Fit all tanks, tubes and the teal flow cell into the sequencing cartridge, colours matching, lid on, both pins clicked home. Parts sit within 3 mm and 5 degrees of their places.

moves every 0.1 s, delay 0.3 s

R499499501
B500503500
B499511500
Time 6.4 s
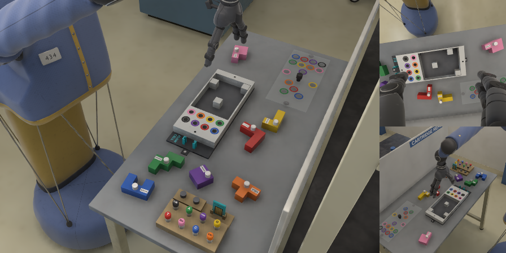C548 R528704526500600500565500576152t500408677i515590678m485590678e452600449

B497521500
R501500503 B496531500
B495540500
B495549500
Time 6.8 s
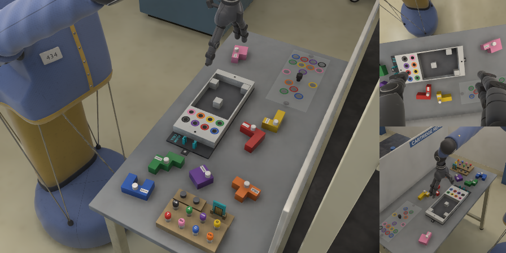C548 R530704529500600500565500576152t500408677i515590678m485590678e454600452

B494556501
B493562501
B492564500
B492566500
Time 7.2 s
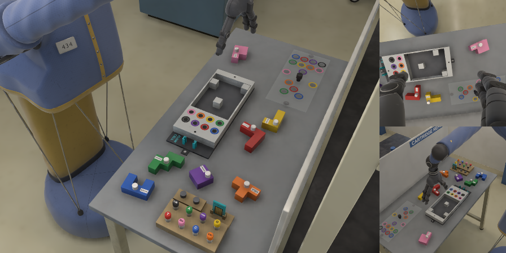C548 R542704546500600500565500576152t500408677i515590678m485590678e466600470

B493567501
B493565501
B493561500
B493556500
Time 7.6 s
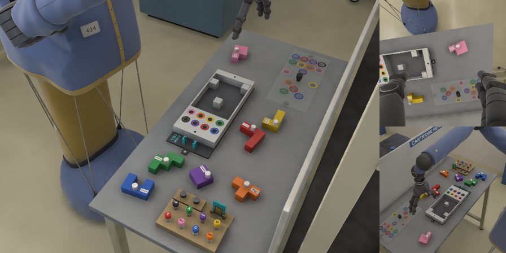C548 R558704571500600500565500576152t500408677i515590678m485590678e482600493

B494550501
B495542501
B496532500
B498522500
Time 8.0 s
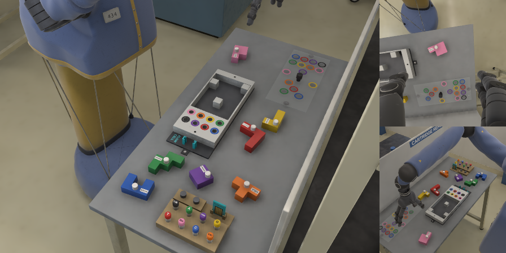C548 R572704591500600500565500576152t500408677i515590678m485590678e496600514

B499512500
hold
hold
hold
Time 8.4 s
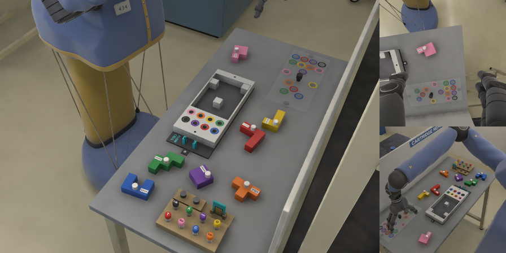C548 R578704600500600500565500576152t500408677i515590678m485590678e501599522

hold
hold
hold
R499499500e502500498
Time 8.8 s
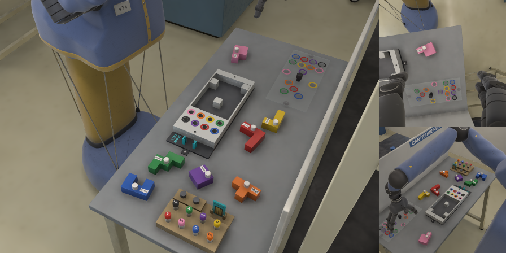C548 R578704600500600500565500576152t500408677i515590678m485590678e502600523

Re504498497
Re505496497
Re506495497
R499500501e506494496
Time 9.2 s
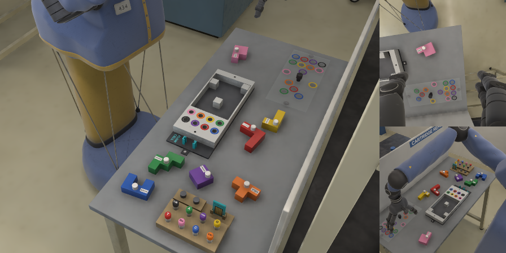C548 R578704600500600500565500576152t500408677i515590678m485590678e502599522

Re507493496
Re507493496
R498499500e506493496
Re506493497
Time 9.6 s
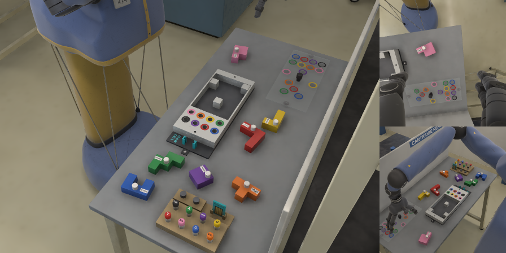C548 R578704600500600500565500576152t500408677i515590678m485590678e504597521

Re505494497
R499498501e504496498
Re503498498
hold
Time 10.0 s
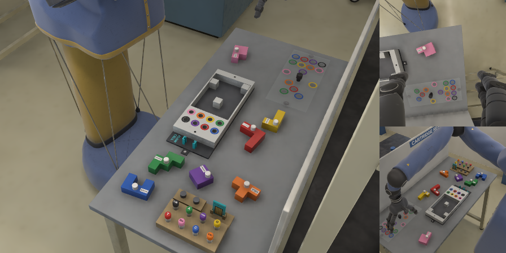C548 R578704600500600500565500576152t500408677i515590678m485590678e506593520

hold
hold
hold
hold
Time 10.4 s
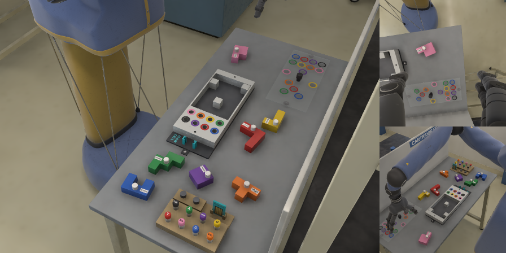C548 R578704600500600500565500576152t500408677i515590678m485590678e508591520

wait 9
R493507499500503500500t500502500i500498500m500498500
R486516497500506500500t500511500i500489500m500489500
R481521496500507499500t500512500i500488500m500488500
R481521496500507499500t500511499i500489499m500489499
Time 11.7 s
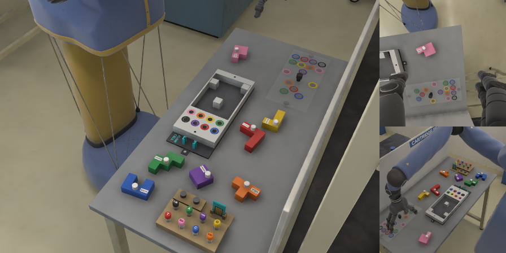C548 R578704600500600500565500576152t500408677i515590678m485590678e507591520

R480522496501507499500t500508499i500490499m500490499
R481522497501508500500t500507500i500489500m500489500e502514484
R481522497500508500500t500506500i500488500m500488500
R481522496500507499500t500506500i500488500m500488500
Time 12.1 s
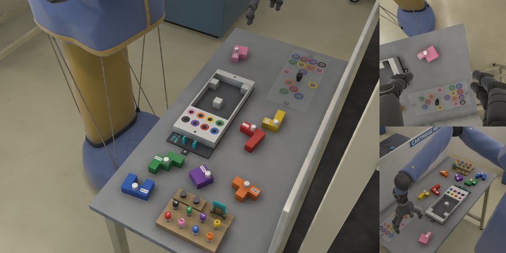C548 R570714598501600500573499569133t500421677i515577678m485577678e508597513

R481522496500507500500t500507500i500488500m500488500
R482521496500507500500t500508500i500488500m500488500
R483520497500507500500t500508500i500488500m500488500
R483520497500507499500t500509500i500488499m500488499
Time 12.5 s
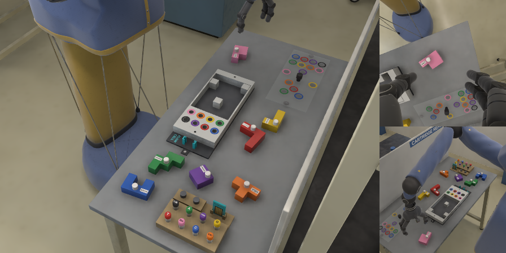C548 R561725596502600501581498559108t500430677i515561678m485561678e509605506

R485519498501506499500t500509500i500488493m500488493
R485518498501505500500t500509500i500488488m500488488e500512491
R486517498500505500500t500509500i500487484m500487484e501511494
R487517498500505500500t500510499i500489488m500489488e501514492
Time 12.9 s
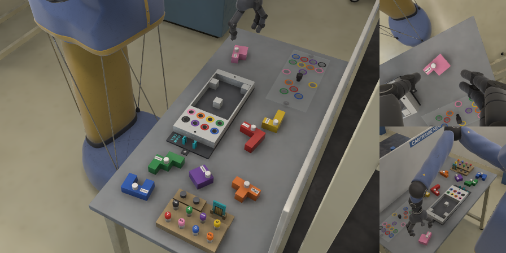C548 R555735594503600501586497550083t500440677i515546676m485546676e510612501

R489517498500505500500t500512492i500489493m500489493e501513492
R491515498500504500500t500512487i500490498m500490498e501512494
R493513499500503500500t500512484i500494500m500494500
R495511500t500511488i500495500m500495500
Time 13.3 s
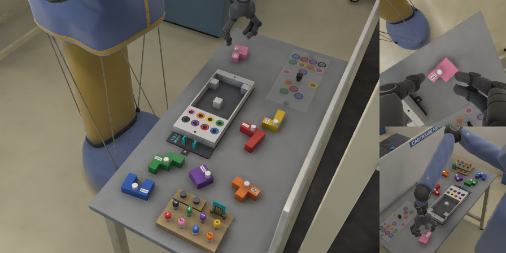C548 R549742593503600501590497543056t500453675i515531661m485531661e511616498

Rt500509494i500495500m500495500
R499501501t500507498
Rt500506500
Rt500505500
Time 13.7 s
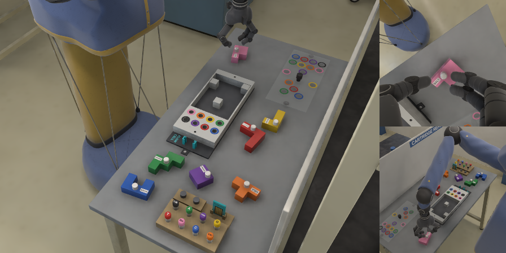C548 R547747592503600501591497541036t500466659i515524660m485524660e511620497

Rt500503499i500499499m500499499
Rt500508497i500494497m500494497
R500498502t500501500i500499500m500499500
Rt500506498i500495498m500495498
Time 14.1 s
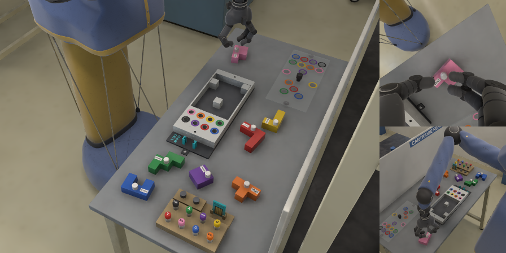C548 R547747592503600501591497541025t500474658i515521660m485521660e511620497

Rt500500502i500503502m500503502
Ri500503501m500503501
hold
hold
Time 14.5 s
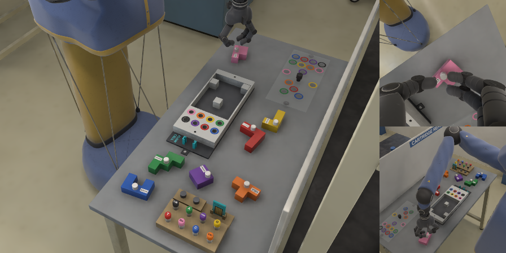C548 R547747593503600501591497541016t500479657i515517659m485517659e511620498

hold
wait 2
R500506500
R501513500
R501517500
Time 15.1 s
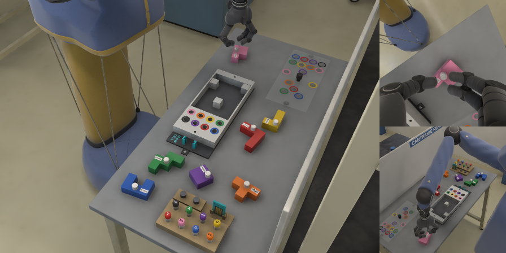C548 R547747593503600501591497541021t500478659i515521660m485521660e511620498

R500516500
R500513501
R499509502
R499505501
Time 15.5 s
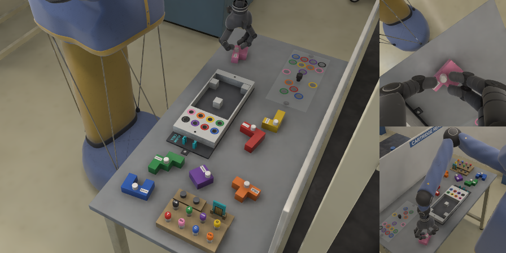C548 R548754592503600501591497541021t500478659i515521660m485521660e513625498

hold
hold
hold
Rt500506500i500495500m500495500
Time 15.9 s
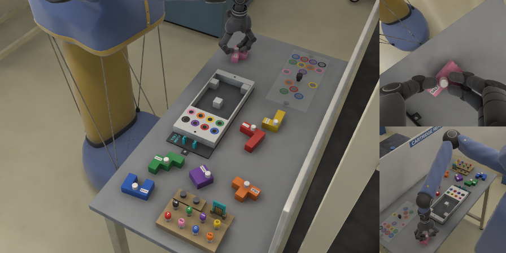C548 R548756592503600501591497541021t500478659i515521660m485521660e513627498

hold
Ri500495500m500495500
Rt500503500i500495500m500495500
Rt500503500i500495500m500495500
Rt500503500i500495500m500495500
Rt500500499i500499499m500499499
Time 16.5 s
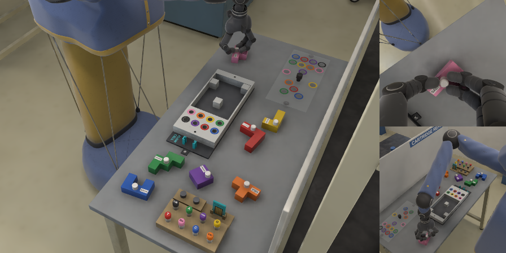C548 R548756592503600501591497541011t500483659i515516660m485516660e513627498

Rt500503497i500498498m500498498
Rt500506495i500496496m500495496
Ri500495497
R499492501t500507496i500494497m500494497e498493499
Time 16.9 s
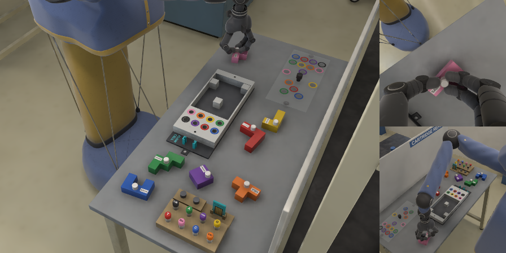C548 R548756592503600501591497541007t500484659i515513661m485513661e513627498

R499480501t500506497i500494498m500494498e495485497
R499469500e492479495
R499464499500498500500t500507497
R498467492500491500500i500494497m500494497
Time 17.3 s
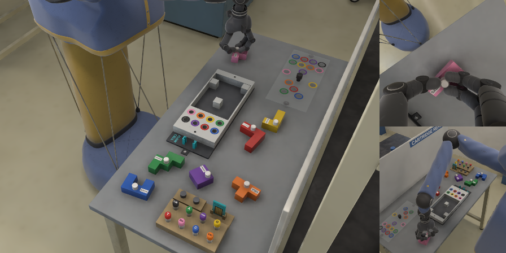C548 R548754592503600501591497541004t500486657i515512659m485512659e513624498

R497476481499482500500
R495486472499475500500
R495492468499471501500e481484477
R494496466499468501500e480485478
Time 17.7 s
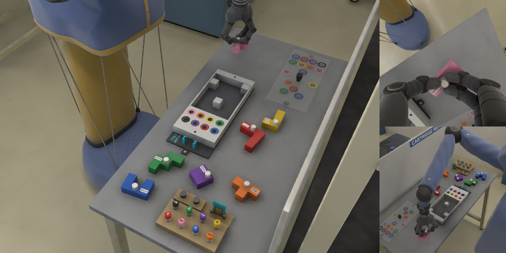C548 R547741590503600501587496549004t500486657i515512659m485512659e507614494

R494497465499466501500e480486479
R494499464499466500500e479488477
R494498464499466500500e479488478
R494499464499466501500e479489479
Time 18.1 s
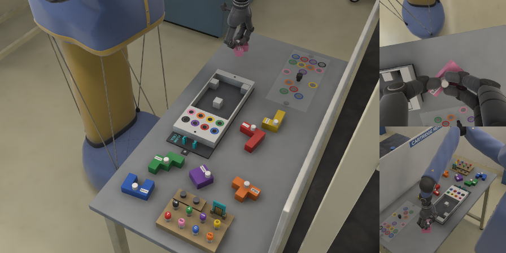C548 R545738575502600501557498582004t500486657i515512659m485512659e499607484

R494499464499466501500e479489481
R494499464499466501500e479490482
R495498464499465500500e479489483
R495498464499466500500e479490483
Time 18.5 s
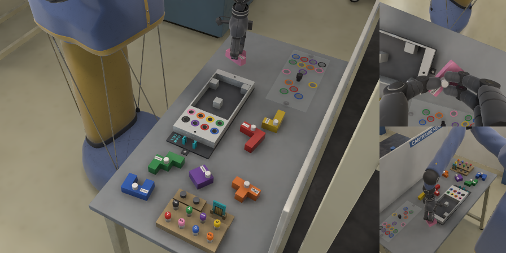C548 R543738559501600501510499600004t500486657i515512659m485512659e490602475

R494498465500466501500e479490485
R494499465500466501500e479490486
R495499464499466501500e480490487
R495498464499465500500e480491488
